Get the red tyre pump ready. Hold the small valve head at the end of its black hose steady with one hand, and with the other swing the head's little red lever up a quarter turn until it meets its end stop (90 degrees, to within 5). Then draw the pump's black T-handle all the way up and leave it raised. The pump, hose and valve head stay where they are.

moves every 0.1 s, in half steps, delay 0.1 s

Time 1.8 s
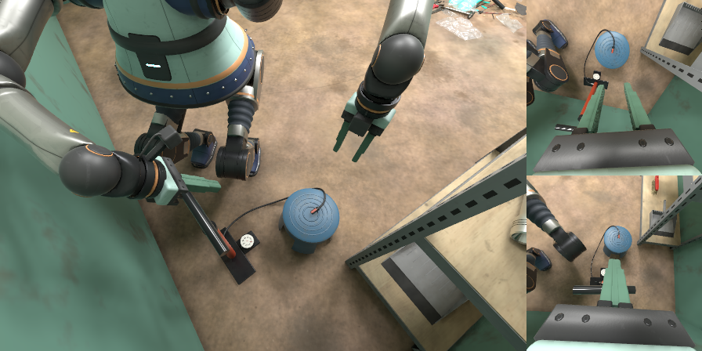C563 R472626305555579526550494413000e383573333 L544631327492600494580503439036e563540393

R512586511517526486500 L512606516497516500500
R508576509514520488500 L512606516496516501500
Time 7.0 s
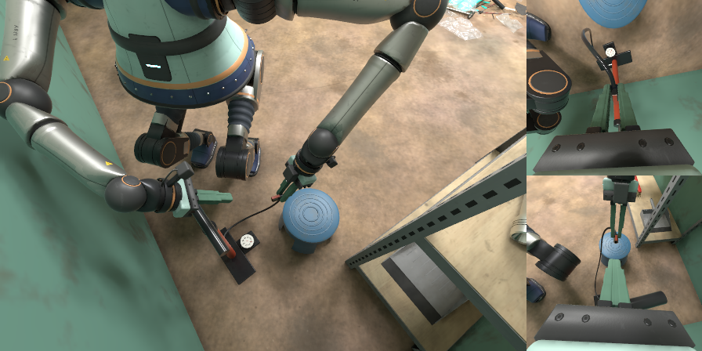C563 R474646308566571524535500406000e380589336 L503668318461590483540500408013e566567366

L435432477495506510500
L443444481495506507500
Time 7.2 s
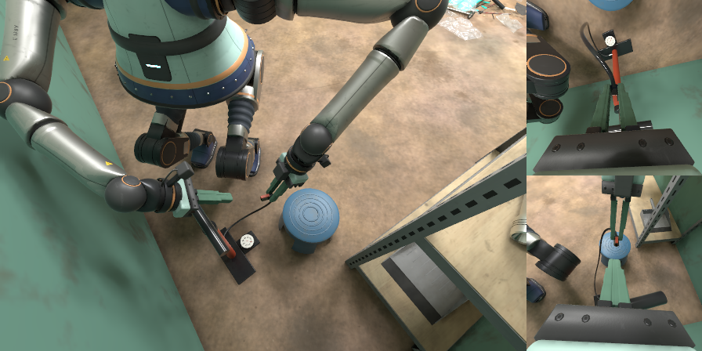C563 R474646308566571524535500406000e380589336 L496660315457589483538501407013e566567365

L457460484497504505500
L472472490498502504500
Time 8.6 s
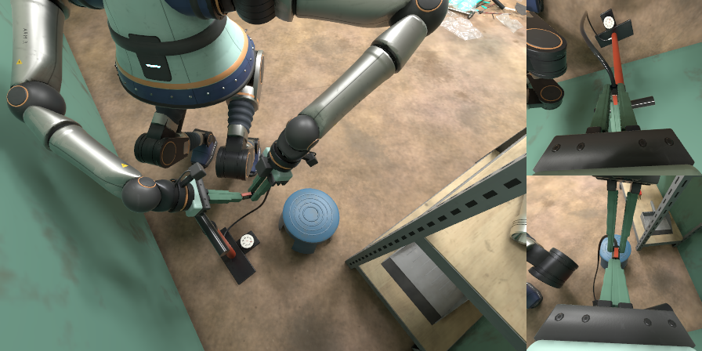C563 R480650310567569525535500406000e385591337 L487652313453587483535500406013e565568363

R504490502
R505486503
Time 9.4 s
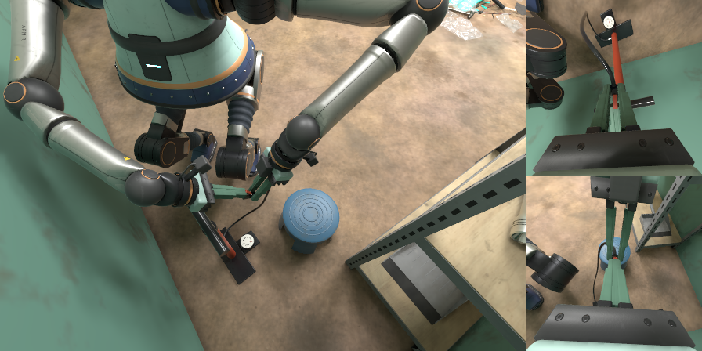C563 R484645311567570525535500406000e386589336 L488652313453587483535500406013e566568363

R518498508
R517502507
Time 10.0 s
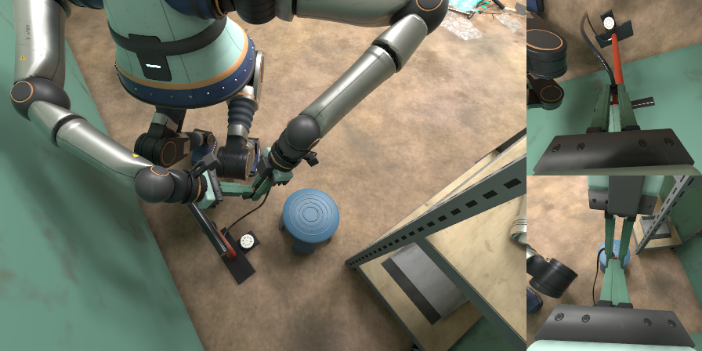C563 R487645312567570525535500406000e389589337 L488652313453587483535500406013e566568363

R499490498500502500500 L504506502
R493478495503506503500 L515516505
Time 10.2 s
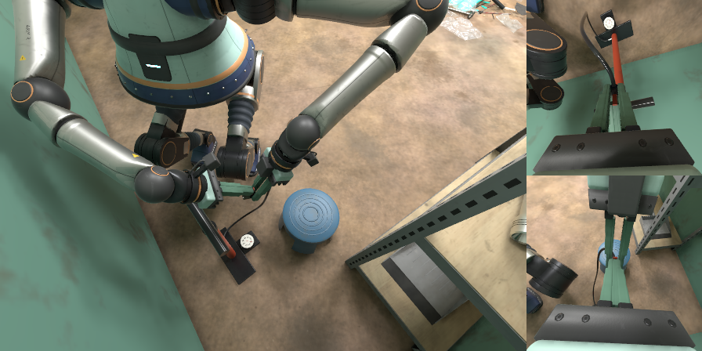C563 R487644312568570524534500406000e389589337 L488652313453587483535500406013e566568363

R491476489507514508500 L532536512502498499500
R494478487509524511540 L547550517503496495500
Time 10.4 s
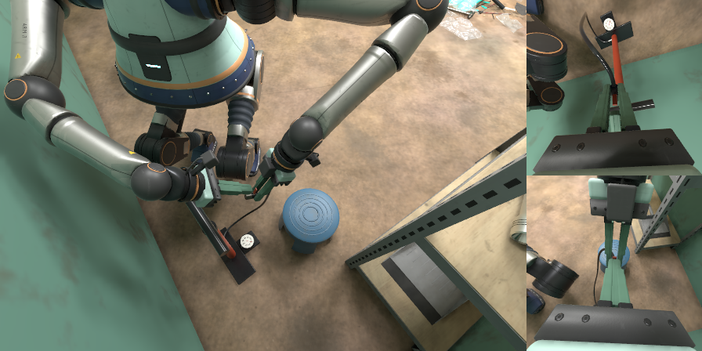C563 R486641311567571523530503405000e387586336 L491656314453587483535500406013e566567364

R494478484510530515540 L562564523503494492500
R491478481512532516540 L572574525505492490500
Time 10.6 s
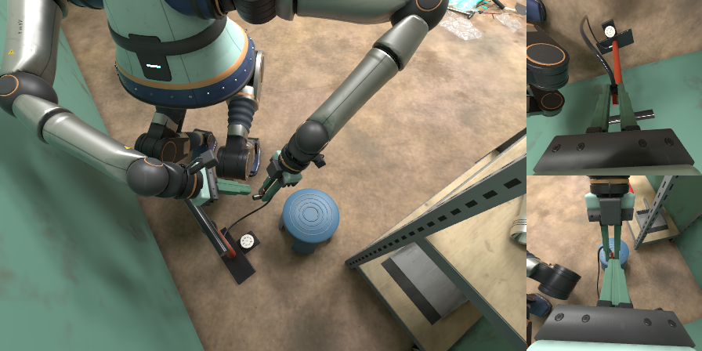C563 R485639309565573518518508402008e386582334 L498662316456588483537501407013e566567366

R487482479514532517540 L575578525506492489500
R483484480514532517540 L573580526505492488500
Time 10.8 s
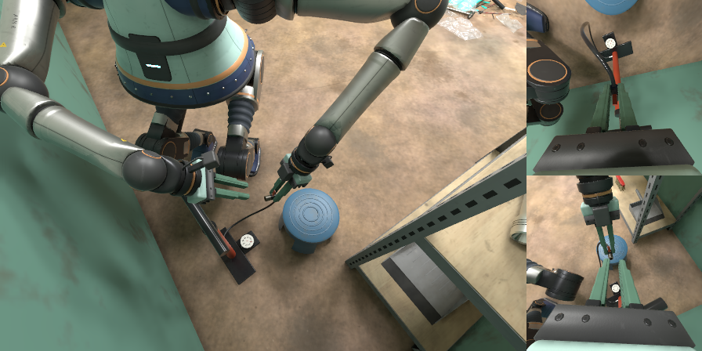C563 R484637307563577514506514401026e386578334 L506671319460590484540501408013e566568365

R479488482513532515534 L572582527505492488500
R474494480512534516500 L573582526506492489500
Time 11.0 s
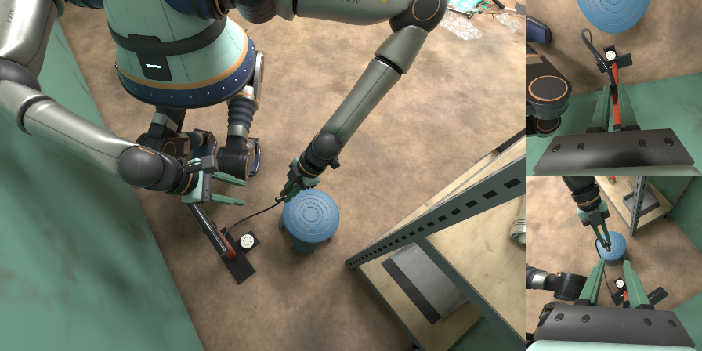C563 R482635305560580511493518402044e385574333 L513680322465592484543501410013e566569364

R472500480513534518500 L569584524506492489500
R471500485514532517500 L569584524505490488500e488530468
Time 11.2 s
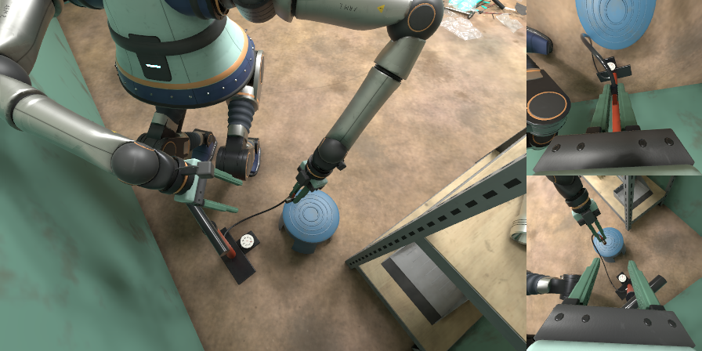C563 R479635303556583507479522405060e384571333 L521689325468594486545502411013e565572362

R470504487513532515500 L568586523505490488500
R468506488512532516500 L567588519504492489500
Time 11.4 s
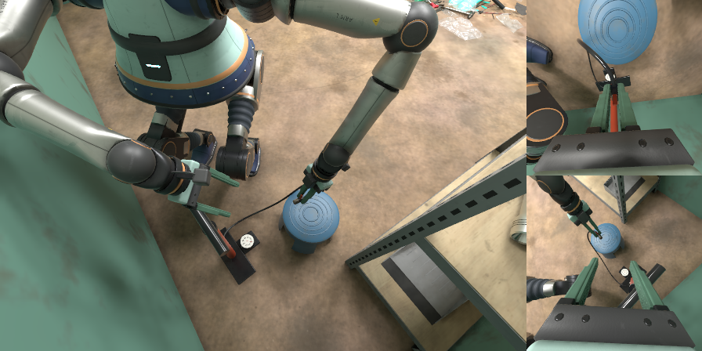C563 R475635301552586505466525409060e384568332 L528698327473595486549501413013e563576358

R468508488513532518500 L561592521506492489500
R468508488513534518500 L558594518506492489500
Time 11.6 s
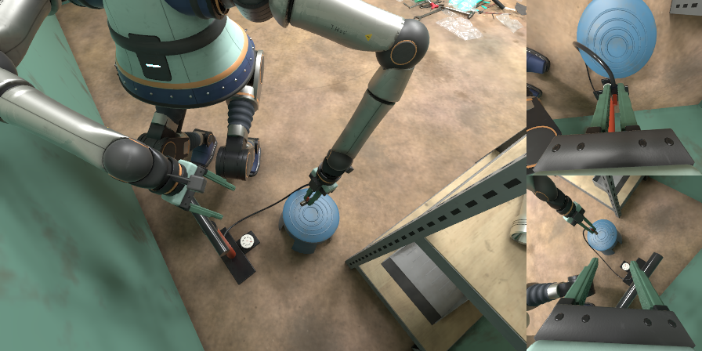C563 R472636300546589503454527415060e384566332 L534708329478597487551501414013e560582355

R468510491512534516500 L553598515506492489500
R469512492512532516500 L547598517506492489500
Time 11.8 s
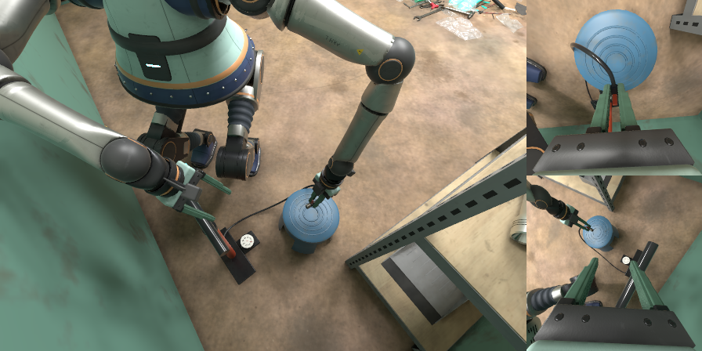C563 R468637299541591501442527423060e384563332 L540719331481598489554501416013e558592356

R469512492514532517500 L532588512503494492500
R469512492514532517500 L522574507
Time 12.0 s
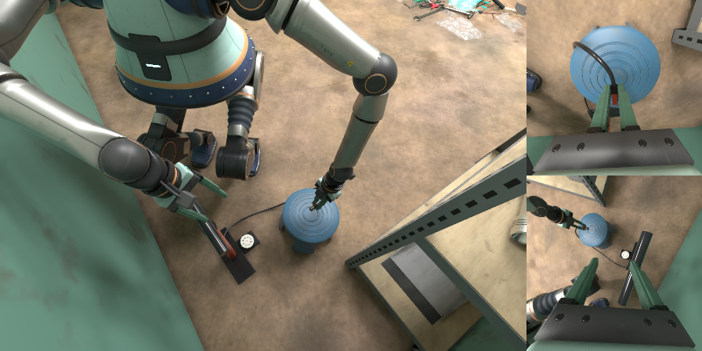C563 R465639298536593502431527433060e385562332 L543729332484598490556501417013e554601359

R472514495510530515500 L512552505
R478516496509526513500 L505530503
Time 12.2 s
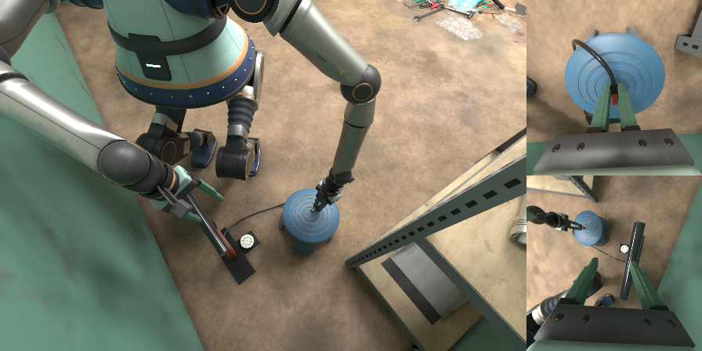C563 R462640298531595502423526442060e386561332 L545735333485598490556501417013e550608362

R487512498508518509500 L503514500
R492508499505510506500 L500506500502500499523
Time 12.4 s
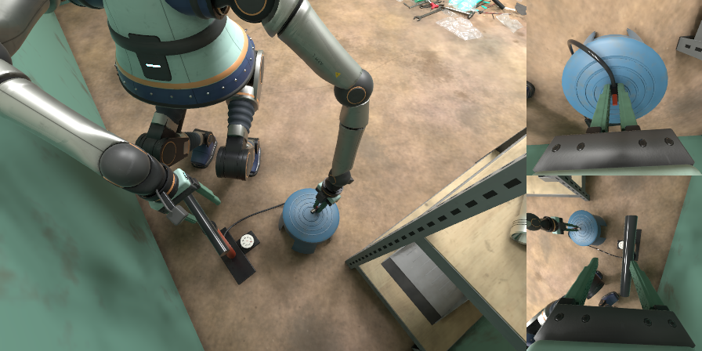C563 R460642297527596503418525449060e387561333 L545737333485598490556500417013e549610363

R496504501503504503500
R500502500
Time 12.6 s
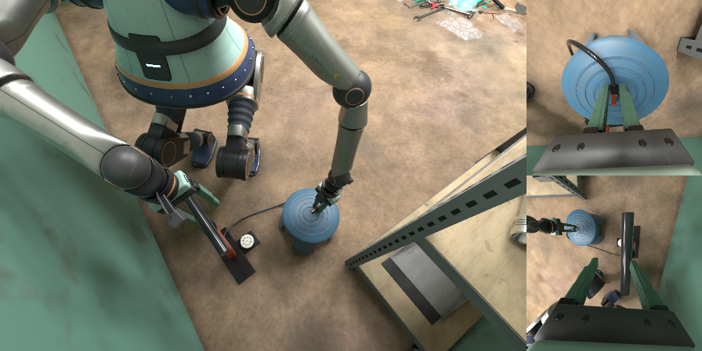C563 R460642297526596503416524451060e388562333 L545737333485598491556500417027e549610362

hold
hold
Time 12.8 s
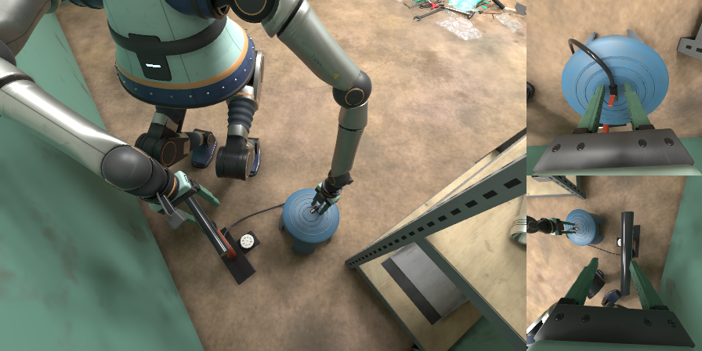C563 R460642297526596503416524451060e388562333 L545737333486599491556500417036e549610362

hold
hold
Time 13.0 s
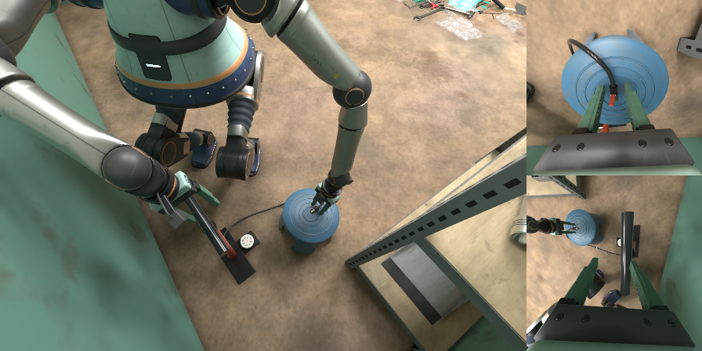C563 R460642297526596503416524451060e388562333 L545737333486599491556500417036e549610362

R490522495500494500500 L503488500e510484494
R481544490500488500500 L504472502e522466489
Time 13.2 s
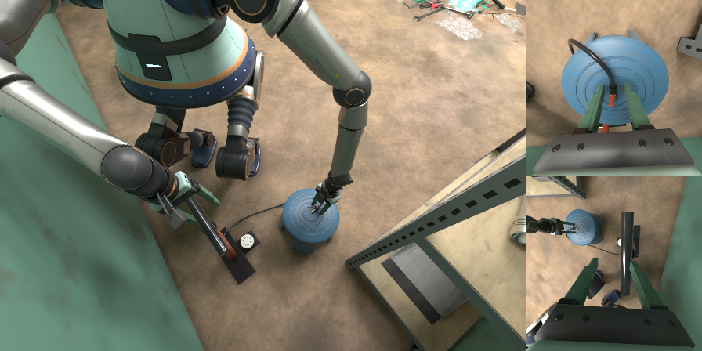C563 R459644297526596504417524449060e388563333 L545736333486598491556500417036e549609361

R484560490500486500500 L505452503e533446487
R492562494500488500500 L507438505e538432486
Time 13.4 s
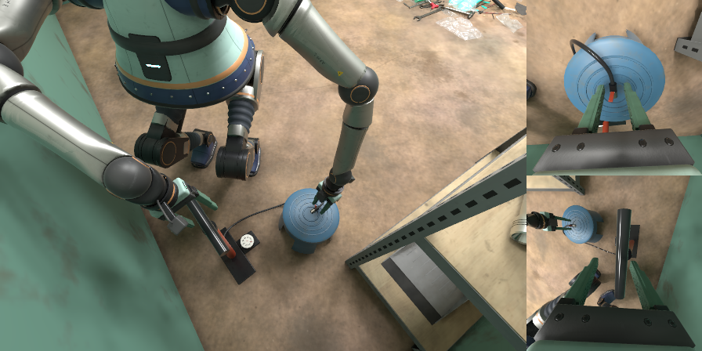C563 R457650296526596505420524445060e388568333 L546731333486599491556500417036e553604360

R499554498500492500500 L507428505e538424486
R503538500497498500460 L505424503e532420485
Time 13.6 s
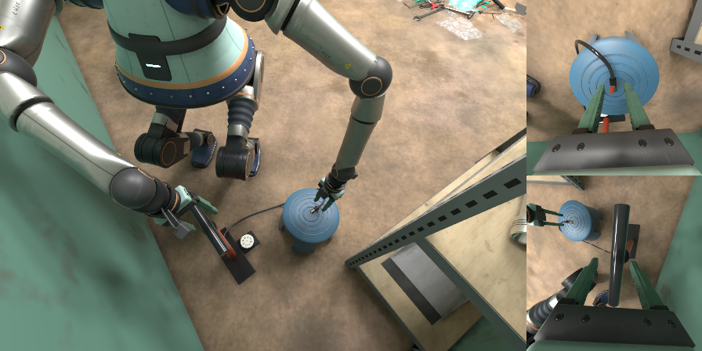C563 R457656296526596507422525443060e390572333 L547723334486599491556500417036e557595358

R503520500497500500460 L503430503
R500508500500500500460 L501438504
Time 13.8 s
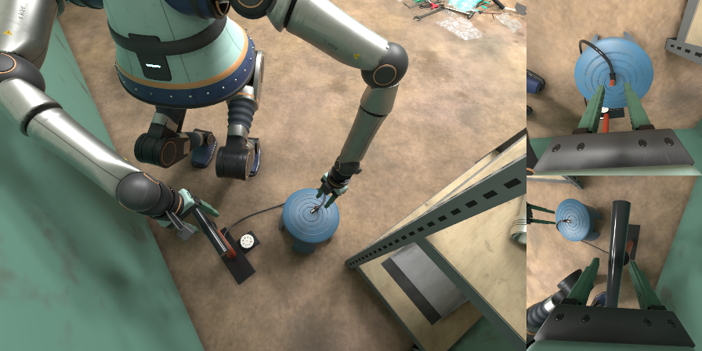C563 R457659296526597506422524442046e390574333 L547715334486599490556500417036e560587357

R500502500500500500460 L500454503
R500500500500500500463 L498470501
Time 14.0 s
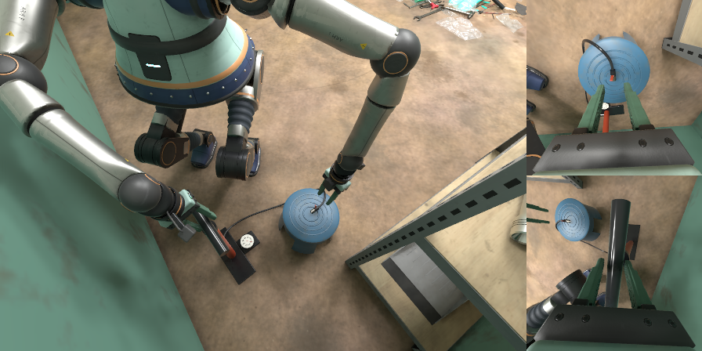C563 R457659296525597506422524442029e390574333 L548710334486599490556500417036e562582357

hold
L498496501
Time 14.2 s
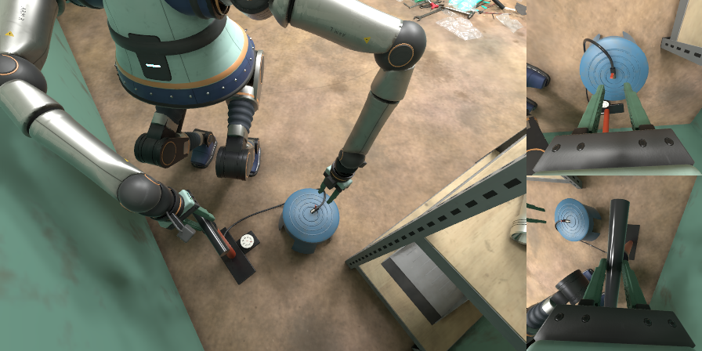C563 R457659296525597506422524442027e390574333 L547708334486599491556500417036e562580358

hold
hold
R503482503
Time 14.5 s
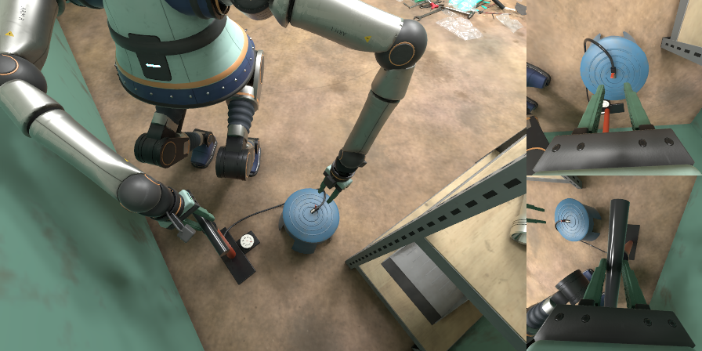C563 R457659296525597506422524442027e390574333 L547708334486599491556500417036e562580358

R503464503
R502436499
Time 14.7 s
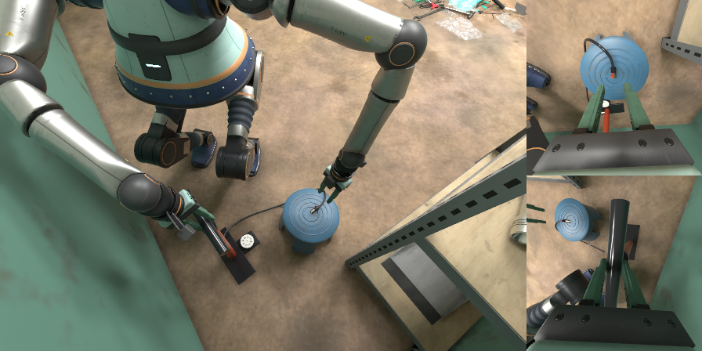C563 R457657296525597505422524442027e390572333 L547708334486599491556501417036e562580358

R500412500
R500400500
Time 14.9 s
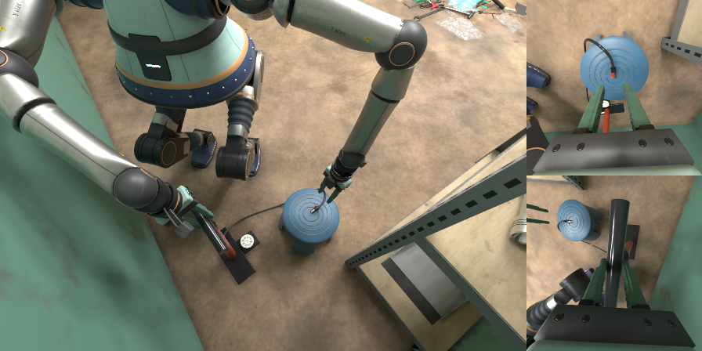C563 R457650296525597506422524442027e388566333 L547708334486599491556501417036e562580358

R500396500
R500396500
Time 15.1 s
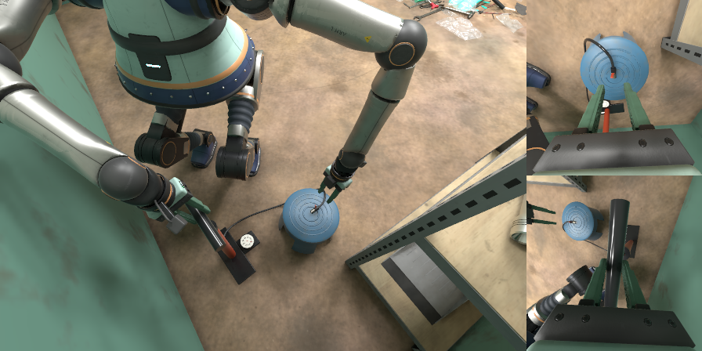C563 R457640296525597506422524442027e386560333 L547708334486599491556501417036e562580358

R500396500
R500394500
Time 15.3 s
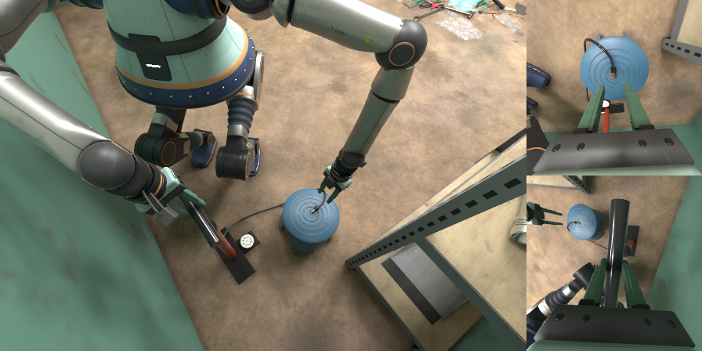C563 R457629296525597506422524442027e385554333 L547708334486599491556500417036e562580358

R500394500
R500396500
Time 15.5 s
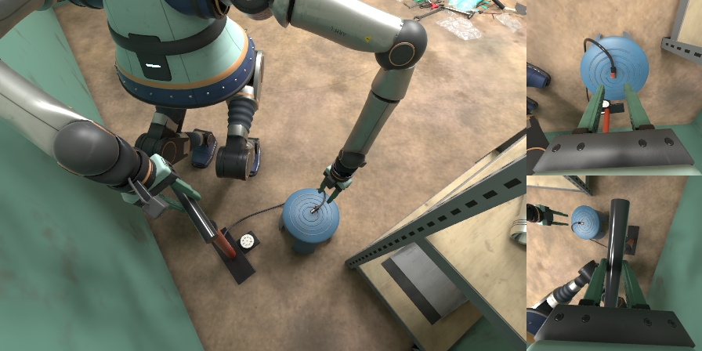C563 R457618296525597506422524442027e385549334 L547708334486599491556501417036e562580358

R500398500
R500398500
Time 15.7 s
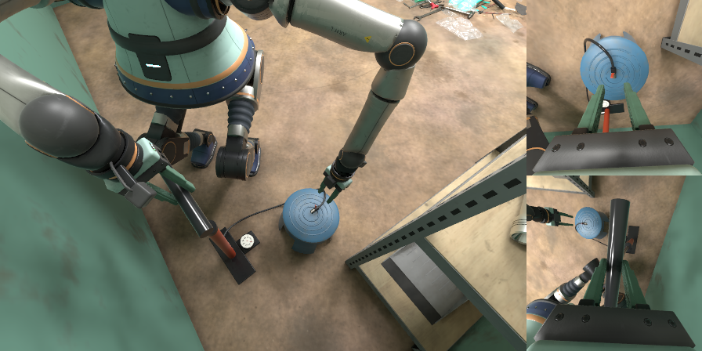C563 R457607296525597506422524442027e385544335 L547708334486599491556501417036e562580358

R500400500
R500414500
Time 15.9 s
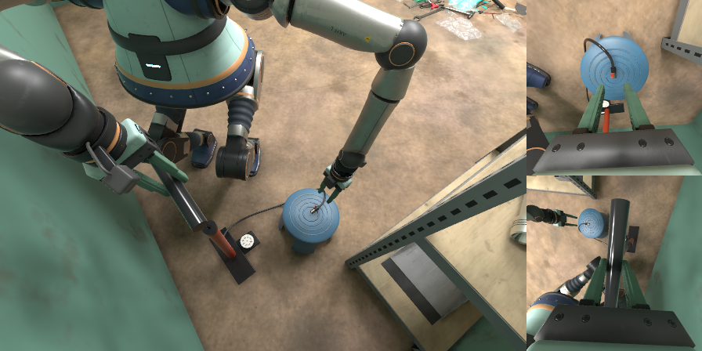C563 R457597296525597507422524442027e387540337 L547708334486599491556501417036e562580358

R502430499
R502454499
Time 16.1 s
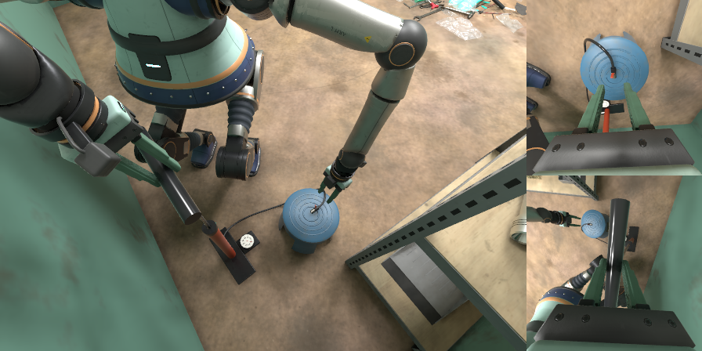C563 R457588296525597506422524442027e388537338 L547708334486599491556500417036e562580358

R500474500
R500488500
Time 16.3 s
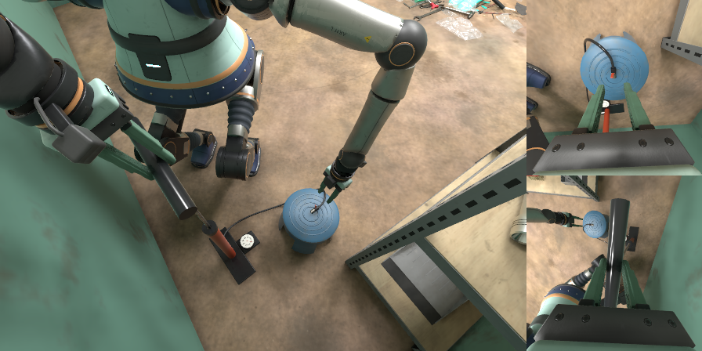C563 R457584296525597506422524442027e389536339 L547708334486599491556500417036e562580358

hold
hold
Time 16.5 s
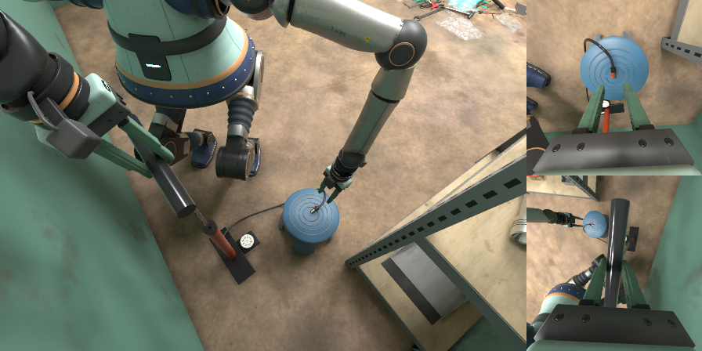C563 R457584296525597506422524442027e389536339 L547708334486599491556501417036e562580358

R502500499499500498528
hold
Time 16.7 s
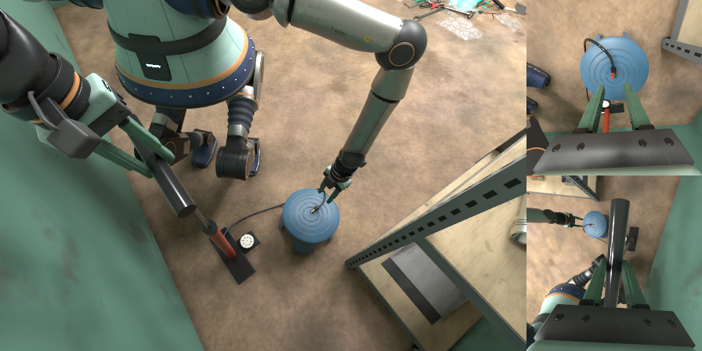C563 R457584296525597506422524442033e389536339 L547708334486599491556500417036e562580358

hold
hold
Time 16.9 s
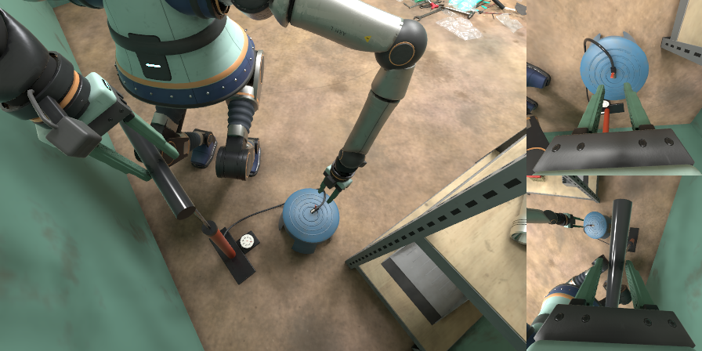C563 R457584296526596506422524442051e389536339 L547708334486599491556500417036e562580358

hold
hold
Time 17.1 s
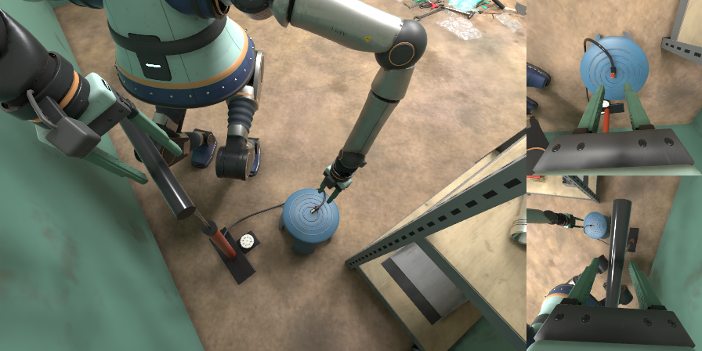C563 R457584296526596506422524442055e389536339 L547708334486599491556500417036e562580358

R496490498
R490470498
R487448498
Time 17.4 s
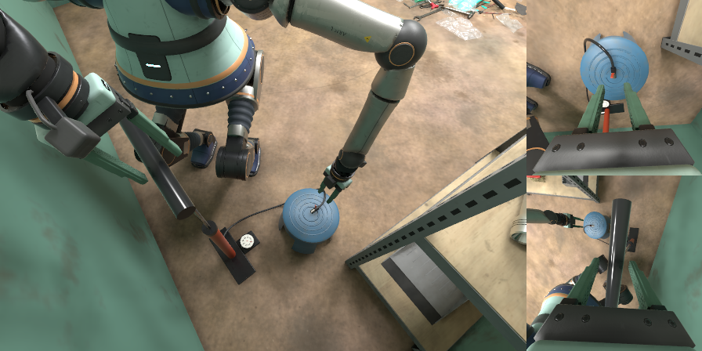C563 R457582296526596506422524442055e389535339 L547708334486599491556500417036e562580358

R482432497
R480424496
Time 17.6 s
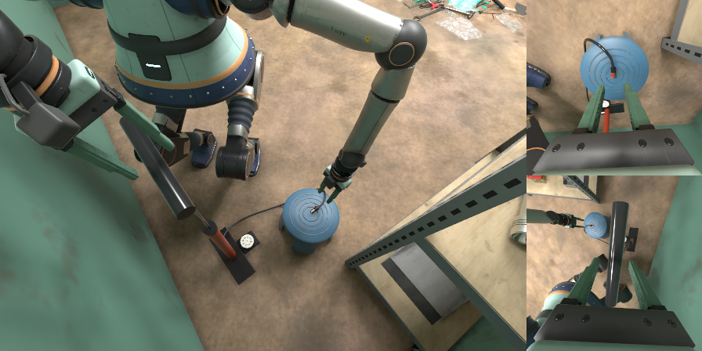C563 R455576295526596506422524442055e390532340 L547708334486599491556500417036e562580358

R480424496
R483434496
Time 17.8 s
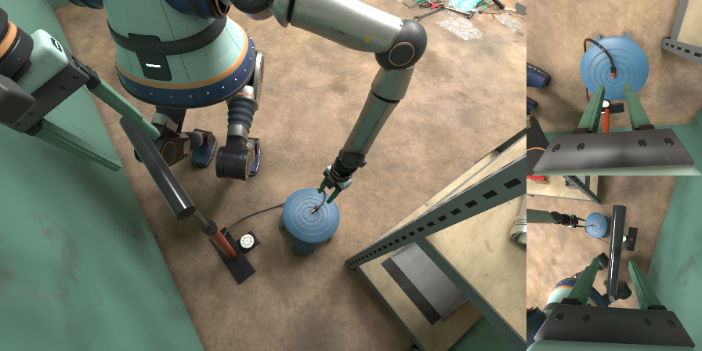C563 R453567295526596506422524442055e392530342 L547708334486599491556500417036e562580358

R485448498
R490466498
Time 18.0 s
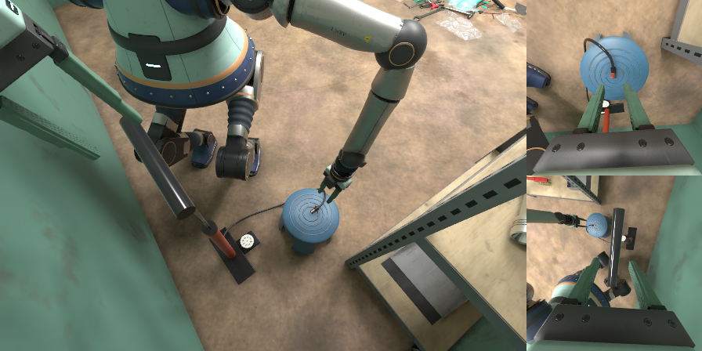C563 R451560294526596506422524442055e395528344 L547708334486599491556500417036e562580358

hold
hold
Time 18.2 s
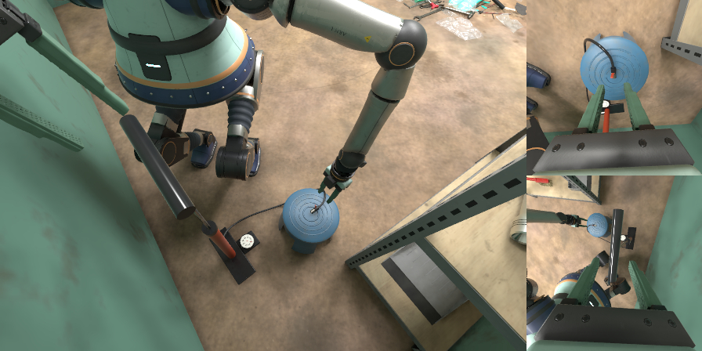C563 R450557294526596506422524442055e397528344 L547708334486599491556500417036e562580358

hold
hold
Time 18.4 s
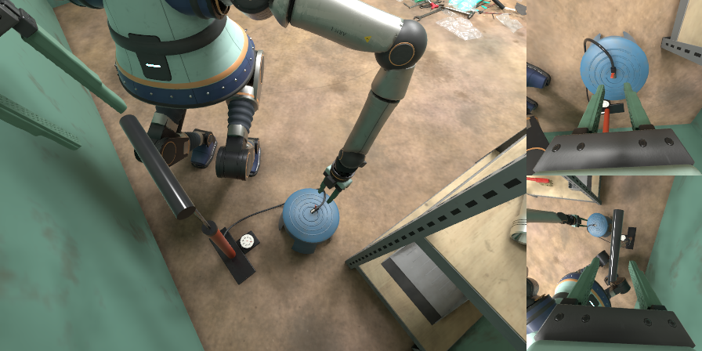C563 R450557294526596506422524442055e397528344 L547708334486599491556500417036e562580358

R500500500
hold
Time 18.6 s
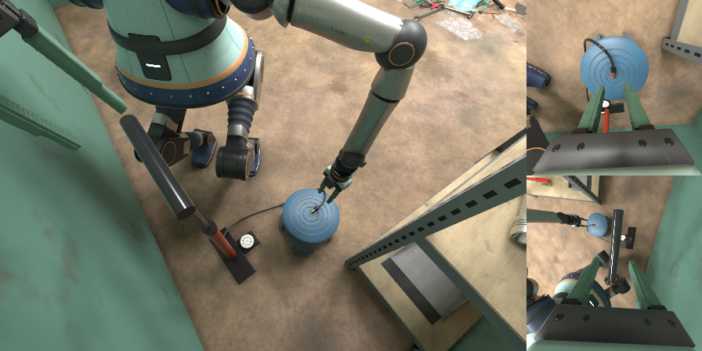C563 R450557294526596506422524442055e397528344 L547708334486599491556500417036e562580358

hold
hold
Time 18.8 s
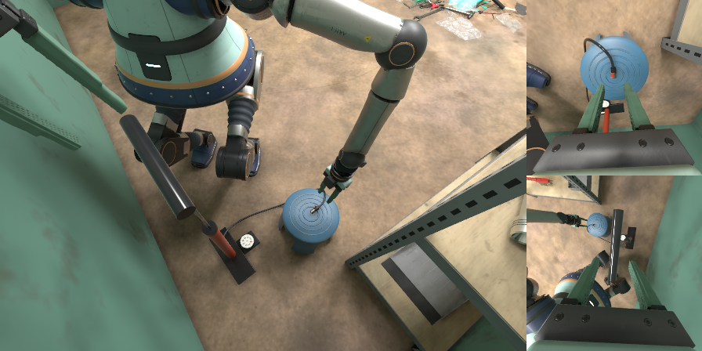C563 R450557294526596506422524442055e397528344 L547708334486599491556500417036e562580358

hold
hold
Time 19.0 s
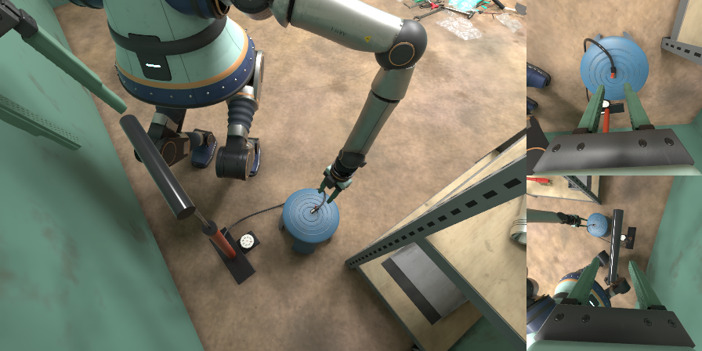C563 R450557294526596506422524442055e397528344 L547708334486599491556500417036e562580358

done
